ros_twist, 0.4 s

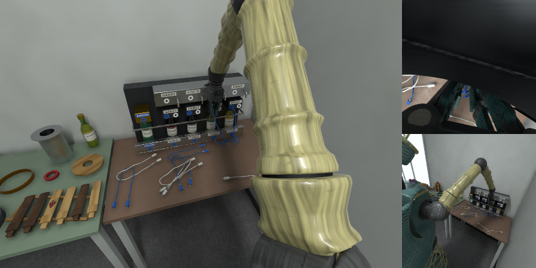R 729 -707 249, 10 -6 -99, -44 -90 1, 14. Base. Head -42 37. Camera 116 -60 761, 59 -53 -60, -67 -74 0

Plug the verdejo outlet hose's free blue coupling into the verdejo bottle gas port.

twist: {linear: {x: -0.002, y: 0.000, z: 0.000}, angular: {x: -0.01, y: 0.02, z: 0.01}}
gripper: {position: 0.024}
cmd_vel: {linear: {x: 0.000, y: 0.000}, angular: {z: 0.000}}
head: {pan: 0.00, tilt: 0.00}
